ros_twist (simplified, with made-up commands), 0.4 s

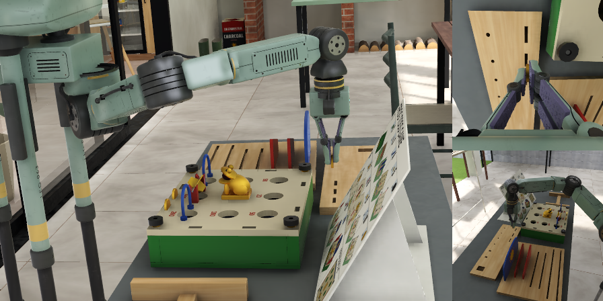R 780 -49 105, 0 0 -100, -100 -3 0, 4. Base. Camera 876 -1640 611, -20 94 -29, 98 18 -7

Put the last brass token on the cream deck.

twist: {linear: {x: -0.175, y: -0.074, z: 0.115}, angular: {x: 0.00, y: 0.00, z: -0.02}}
gripper: {position: 0.000}
cmd_vel: {linear: {x: 0.000, y: 0.000}, angular: {z: 0.000}}
